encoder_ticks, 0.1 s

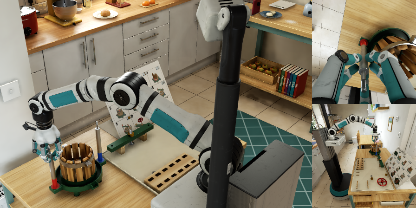R joints -19 58 58 0 64 144, 724 228 210, 0 -1 -100, -57 -82 0, 25, tips 0 -21 146, 19 -7 147, 13 16 146, -11 17 146, -20 -5 146. Torso joints 864. Base. Camera -493 864 1251, 60 -61 -52, -72 -70 0
1832,2704,2713,2045,2773,3688,25,0,-21,146,19,-7,147,13,16,146,-11,17,146,-20,-5,146,864,0,0,2048

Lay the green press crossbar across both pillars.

1833,2701,2714,2045,2776,3688,29,0,-24,146,22,-7,147,14,19,146,-13,19,146,-22,-7,146,864,0,0,2048
